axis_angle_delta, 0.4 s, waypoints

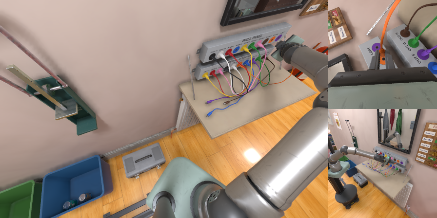R 902 56 1078, 93 19 -33, -36 22 -91, 12. Camera -12 190 1475, 42 31 -85, 59 -81 0

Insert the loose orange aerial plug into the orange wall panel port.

position: 0.9 1.6 -0.2; gripper: 0.0
